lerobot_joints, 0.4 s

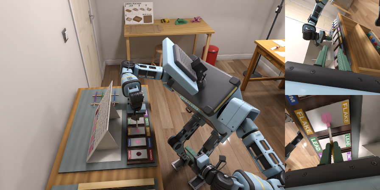R joints 139 38 -96 113 -77 99 14, 455 -177 90, -9 -16 -98, 87 -49 0, 8. L joints 70 72 -24 114 -29 71 -149, 416 231 192, -13 -97 -21, -12 22 -97, 28. Torso joints 259. Base. Camera 887 565 972, -42 -65 -63, -83 55 -1
{"right_j1.pos": 139.4, "right_j2.pos": 37.6, "right_j3.pos": -95.6, "right_j4.pos": 112.7, "right_j5.pos": -76.7, "right_j6.pos": 98.7, "right_j7.pos": 14.0, "right_grip.pos": 7, "left_j1.pos": 69.8, "left_j2.pos": 71.5, "left_j3.pos": -23.9, "left_j4.pos": 114.2, "left_j5.pos": -28.9, "left_j6.pos": 71.0, "left_j7.pos": -149.3, "left_grip.pos": 26, "t1.pos": 259.1, "forward.pos": 0.0, "left.pos": 0.0, "turn_left.pos": 0.0}

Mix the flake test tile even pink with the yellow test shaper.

{"right_j1.pos": 138.7, "right_j2.pos": 33.0, "right_j3.pos": -95.1, "right_j4.pos": 108.5, "right_j5.pos": -76.8, "right_j6.pos": 98.8, "right_j7.pos": 14.5, "right_grip.pos": 6, "left_j1.pos": 69.9, "left_j2.pos": 71.5, "left_j3.pos": -23.9, "left_j4.pos": 114.3, "left_j5.pos": -28.9, "left_j6.pos": 71.0, "left_j7.pos": -149.2, "left_grip.pos": 26, "t1.pos": 259.1, "forward.pos": 0.0, "left.pos": 0.1, "turn_left.pos": 0.0}
